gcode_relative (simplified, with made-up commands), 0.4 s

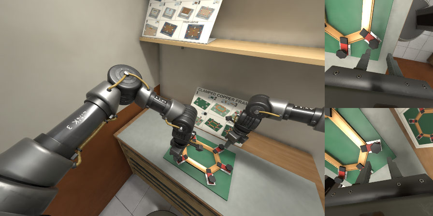R 513 -342 123, 0 0 -100, 56 -83 0, 43. L 418 -46 123, 0 0 -100, -87 49 0, 43. Base. Camera 136 9 691, 75 8 -65, 10 -99 0

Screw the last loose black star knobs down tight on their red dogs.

T1 G91 G1 X-73.3 Y-74.1 Z12.8 A-0.2 B0.1 C0.1 S59.7
T2 G91 G1 X-50.4 Y55.5 Z12.1 A0.0 B0.0 C0.0 S59.7
